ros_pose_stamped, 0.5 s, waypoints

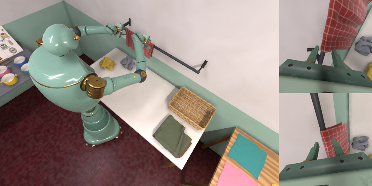R 665 -137 497, 75 0 -66, -66 0 -75, 44. L 659 127 486, 86 1 -51, -51 0 -86, 43. Base. Camera -162 -668 1288, 43 29 -86, 64 -77 6
right_pose: {position: {x: 0.6646, y: -0.1375, z: 0.4968}, orientation: {x: -0.645, y: 0.644, z: -0.291, w: 0.291}}
right_gripper: {position: 0.0438}
left_pose: {position: {x: 0.6585, y: 0.1267, z: 0.4861}, orientation: {x: -0.615, y: 0.613, z: -0.348, w: 0.353}}
left_gripper: {position: 0.0433}
base: {forward: 0.0000, left: 0.0000, turn_left: 0.000}

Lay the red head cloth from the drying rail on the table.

right_pose: {position: {x: 0.6881, y: -0.1397, z: 0.4865}, orientation: {x: -0.671, y: 0.670, z: -0.226, w: 0.224}}
left_pose: {position: {x: 0.6876, y: 0.1258, z: 0.4706}, orientation: {x: -0.612, y: 0.610, z: -0.353, w: 0.358}}
base: {forward: 0.0001, left: 0.0000, turn_left: 0.000}
